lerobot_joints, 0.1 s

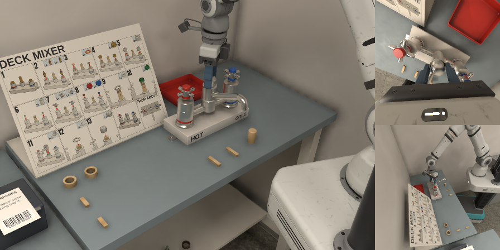R joints -23 33 103 0 45 -33, 550 207 145, -1 0 -100, 83 -56 -1, 41. Torso joints 521. Camera -453 610 725, 78 -27 -57, -29 -95 4
{"j1.pos": -22.8, "j2.pos": 32.8, "j3.pos": 103.1, "j4.pos": 0.3, "j5.pos": 44.5, "j6.pos": -33.2, "grip.pos": 37, "t1.pos": 521.4}

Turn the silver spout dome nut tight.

{"j1.pos": -22.8, "j2.pos": 32.8, "j3.pos": 103.1, "j4.pos": 0.0, "j5.pos": 44.6, "j6.pos": -59.9, "grip.pos": 37, "t1.pos": 521.4}
